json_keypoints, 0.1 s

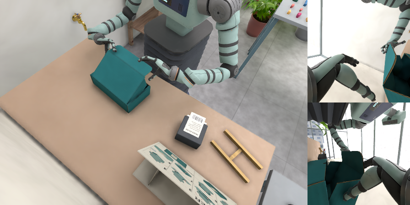R 404 -123 949, 47 82 -34, -36 52 77, 78, tips 12 -6 105, 17 84 106, 4 85 106. L 394 135 1030, 60 -62 -51, 2 65 -76, 81, tips 13 10 103, 18 -88 104, 4 -89 105. Base. Camera 785 511 1645, -41 -32 -86, -69 72 6
{"right": {"points": [347.2, -220.7, 988.9, 421.3, -148.6, 910.6, 386.4, -97.1, 986.5], "thumb": [12.4, -6.3, 104.5], "index": [17.2, 83.9, 105.9], "middle": [3.9, 85.1, 105.7]}, "left": {"points": [322.7, 209.3, 1090.7, 395.4, 167.6, 991.2, 393.5, 102.6, 1068.0], "thumb": [12.7, 10.4, 103.3], "index": [18.2, -88.3, 104.5], "middle": [3.7, -89.4, 105.3]}, "base": [0.0, 0.0, 0.000]}

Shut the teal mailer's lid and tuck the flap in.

{"right": {"points": [347.5, -220.7, 988.2, 421.2, -148.2, 910.5, 387.0, -97.6, 985.1], "thumb": [12.2, -6.2, 104.6], "index": [17.6, 83.4, 106.2], "middle": [3.9, 85.0, 105.8]}, "left": {"points": [316.6, 166.0, 1114.6, 377.9, 137.7, 1003.4, 397.6, 71.5, 1076.5], "thumb": [12.5, 10.2, 103.7], "index": [18.2, -88.7, 104.5], "middle": [3.7, -89.6, 105.2]}, "base": [0.0, 0.1, 0.000]}
